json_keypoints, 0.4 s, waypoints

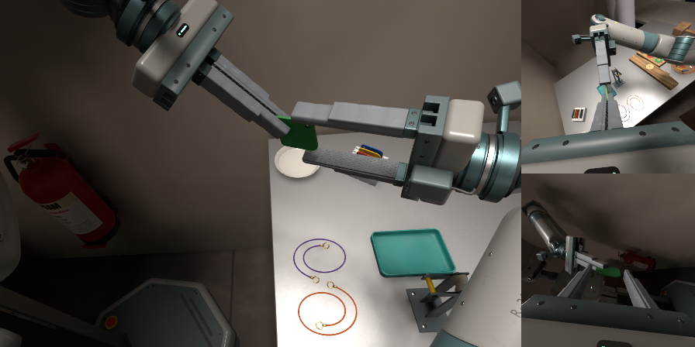R 498 -238 378, -45 89 -12, 21 -3 -98, 75. L 478 -204 387, 44 -59 -67, -87 -46 -17, 2. Camera 304 -429 641, 33 54 -78, 79 -61 -9
{"right": {"points": [551.9, -344.6, 392.4, 488.3, -236.8, 424.1, 508.4, -239.5, 331.4]}, "left": {"points": [425.0, -132.3, 467.5, 468.5, -208.7, 385.1, 487.6, -198.7, 388.8]}}

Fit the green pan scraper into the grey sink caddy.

{"right": {"points": [551.8, -344.1, 392.5, 490.7, -236.8, 411.8, 505.5, -238.8, 343.5]}, "left": {"points": [424.8, -132.0, 467.3, 468.9, -208.1, 385.0, 486.7, -198.9, 388.5]}}
